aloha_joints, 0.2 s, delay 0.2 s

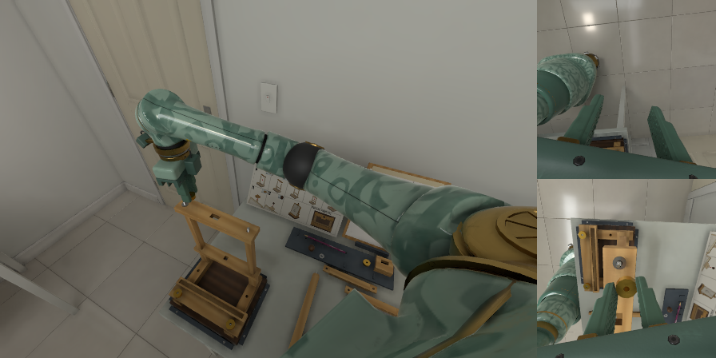R joints 70 15 -56 77 117 -142 -119, 521 -102 378, 0 0 -100, 70 -71 0, 24. L joints 50 80 -49 118 122 -114 -7, 354 401 368, -1 0 -100, 98 18 -1, 54. Torso joints 472. Base. Head -35 42. Camera 98 -48 766, 61 -43 -67, -57 -82 0
[0.879, 1.392, -0.855, 2.058, 2.125, -1.991, -0.115, 0.49, 1.226, 0.259, -0.984, 1.337, 2.038, -2.478, -2.078, 0.22, 0.472, 0.000, 0.000, 0.000, -0.610, 0.733]

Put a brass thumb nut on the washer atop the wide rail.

[0.879, 1.392, -0.855, 2.058, 2.125, -1.992, -0.114, 0.49, 1.219, 0.188, -0.963, 1.246, 1.958, -2.452, -2.133, 0.00, 0.472, 0.000, 0.000, 0.000, -0.609, 0.733]
